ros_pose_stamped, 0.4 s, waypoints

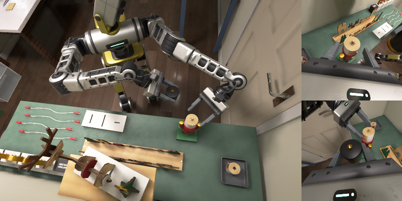R 490 177 293, 43 71 -55, 86 -52 0, 56. L 603 246 246, 23 -77 -60, -96 -29 -1, 72. Base. Camera 791 57 941, -42 3 -91, 28 96 -10
right_pose: {position: {x: 0.4897, y: 0.1773, z: 0.2929}, orientation: {x: -0.767, y: -0.432, z: -0.413, w: 0.232}}
right_gripper: {position: 0.0558}
left_pose: {position: {x: 0.6029, y: 0.2462, z: 0.2460}, orientation: {x: 0.717, y: -0.535, z: 0.361, w: 0.265}}
left_gripper: {position: 0.0722}
base: {forward: 0.0000, left: 0.0000, turn_left: 0.000}

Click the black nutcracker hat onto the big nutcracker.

right_pose: {position: {x: 0.5028, y: 0.1829, z: 0.2985}, orientation: {x: -0.767, y: -0.432, z: -0.414, w: 0.233}}
right_gripper: {position: 0.0420}
left_pose: {position: {x: 0.5749, y: 0.3199, z: 0.2567}, orientation: {x: 0.771, y: -0.515, z: 0.312, w: 0.208}}
base: {forward: -0.0003, left: -0.0001, turn_left: -0.001}
